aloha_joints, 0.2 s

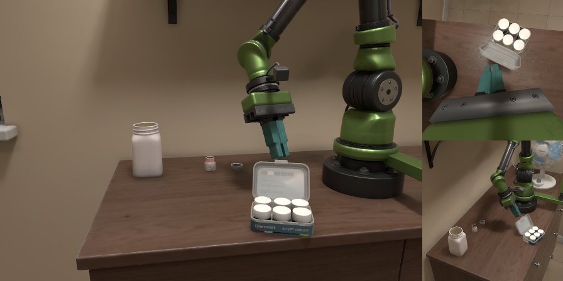R joints -12 3 -24 140 13 65 20, 217 44 100, -13 45 -88, 96 29 0, 5. Camera 440 624 278, -14 -96 -24, -99 15 -1
[-0.203, 0.056, -0.424, 2.446, 0.230, 1.143, 0.356, 0.05]

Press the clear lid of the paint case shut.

[-0.197, 0.092, -0.426, 2.491, 0.274, 1.040, 0.342, 0.08]
